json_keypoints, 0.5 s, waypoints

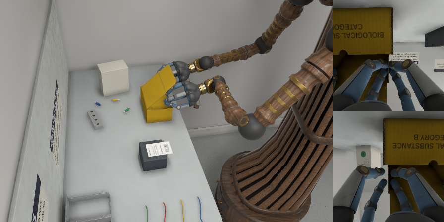R 744 -181 140, 92 25 -29, 1 74 67, 32, tips 0 -29 179, 22 0 179, 0 23 179, -20 0 179. L 695 8 140, 93 24 -29, -38 65 -67, 4, tips 0 12 178, 12 0 178, 0 -12 178, -12 1 178. Base. Camera 695 1207 1100, 0 -76 -65, -100 -4 5
{"right": {"points": [633.7, -210.8, 175.2, 744.1, -199.9, 122.6, 744.7, -161.4, 157.5], "thumb": [0.0, -29.0, 179.3], "index": [22.3, 0.3, 179.1], "middle": [0.2, 22.5, 178.9], "ring": [-20.2, 0.0, 179.1]}, "left": {"points": [584.0, -20.4, 174.6, 690.6, 16.0, 131.5, 699.7, 0.4, 147.6], "thumb": [0.0, 11.8, 178.3], "index": [11.9, -0.3, 177.7], "middle": [0.3, -12.0, 178.2], "ring": [-11.8, 0.6, 177.5]}, "base": [0.0, 0.0, 0.000]}

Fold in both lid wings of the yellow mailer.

{"right": {"points": [574.3, -259.8, 251.4, 668.5, -248.7, 171.9, 685.9, -216.7, 220.0], "thumb": [0.0, -29.4, 179.3], "index": [38.2, 0.3, 179.9], "middle": [0.2, 29.7, 178.9], "ring": [-20.0, 0.0, 179.2]}, "left": {"points": [583.7, -20.3, 174.6, 691.1, 14.7, 133.0, 698.7, 1.8, 146.3], "thumb": [1.0, 0.0, 171.3], "index": [-3.1, 4.7, 168.7], "middle": [-3.6, 3.9, 168.3], "ring": [2.5, -0.7, 168.9]}, "base": [0.1, 0.0, 0.000]}
